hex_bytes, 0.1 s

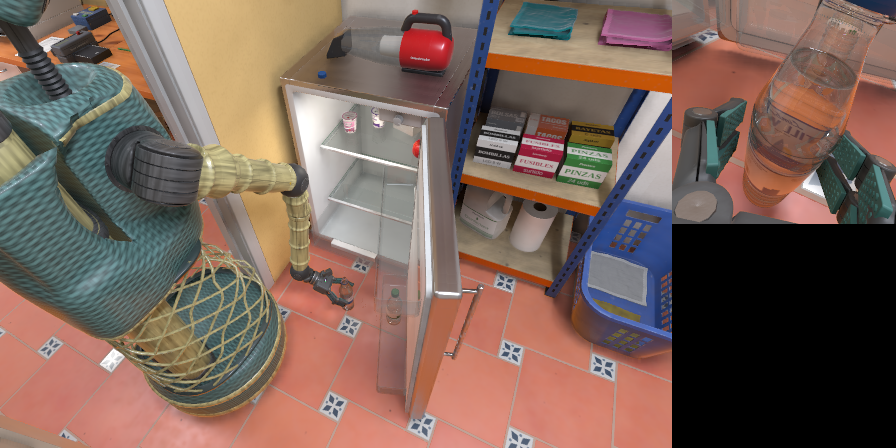R -82 1443 850, 83 50 -25, -30 0 -96, 80. Camera 1541, -7 75 66, 100 9 0

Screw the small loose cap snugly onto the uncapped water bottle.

8408037CB80080080048F
